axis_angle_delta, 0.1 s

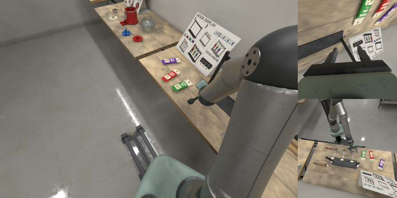R 570 135 124, 81 7 -58, 23 87 44, 64. Base. Camera -5 185 693, 49 28 -83, 49 -87 0

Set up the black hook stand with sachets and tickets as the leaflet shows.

position: 0.8 2.2 -0.8; rotation: 0.31 0.90 0.32 8.8; gripper: 7.2
